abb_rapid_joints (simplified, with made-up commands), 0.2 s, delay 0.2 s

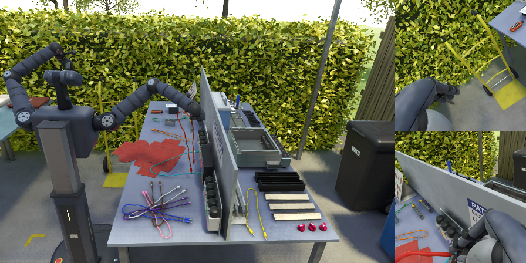R joints 151 47 62 82 -84 -106 -61, 148 -711 441, 58 41 -71, 57 -82 0, 0, tips 15 36 126, 24 50 126, 6 52 127, -10 43 56, -22 42 51. L joints 129 33 -83 85 91 -99 52, 529 141 589, 0 0 -100, -100 0 0, 96, tips 15 12 123, 21 -106 124, 4 -106 125, -13 -107 122, -28 -104 102. Torso joints 761. Base. Camera -1310 -635 1081, 89 -7 -45, -5 -100 4
T_ROB_R: MoveAbsJ [150.9,46.9,61.9,81.6,-84.2,-106.3,-61.4], v10, fine, tool0;
T_ROB_R: g_MoveTo 0.3;
T_ROB_R: Set_thumb [15.1,35.8,126.0];
T_ROB_R: Set_index [23.8,50.2,125.6];
T_ROB_R: Set_middle [6.4,52.1,127.3];
T_ROB_R: Set_ring [-9.8,42.8,55.9];
T_ROB_R: Set_little [-21.9,41.8,50.8];
T_ROB_L: MoveAbsJ [129.2,33.1,-82.8,85.2,91.2,-98.5,52.4], v10, fine, tool0;
T_ROB_L: g_MoveTo 96.0;
T_ROB_L: Set_thumb [15.1,12.0,123.1];
T_ROB_L: Set_index [21.1,-105.6,124.2];
T_ROB_L: Set_middle [4.0,-106.2,125.3];
T_ROB_L: Set_ring [-12.5,-106.9,121.5];
T_ROB_L: Set_little [-28.1,-104.4,102.2];
Set_torso [761.1];
Set_base [0.0,0.0,0.0];

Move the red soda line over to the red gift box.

T_ROB_R: MoveAbsJ [146.3,48.2,69.3,87.4,-85.3,-105.1,-72.0], v200, fine, tool0;
T_ROB_R: g_MoveTo 0.4;
T_ROB_R: Set_thumb [16.3,58.2,118.2];
T_ROB_R: Set_index [22.1,42.2,123.2];
T_ROB_R: Set_middle [5.3,41.6,121.9];
T_ROB_R: Set_ring [-9.9,43.0,55.8];
T_ROB_R: Set_little [-21.2,41.0,51.5];
T_ROB_L: MoveAbsJ [129.2,33.1,-82.8,85.2,91.2,-98.5,52.3], v10, fine, tool0;
Set_base [0.1,0.0,0.0];
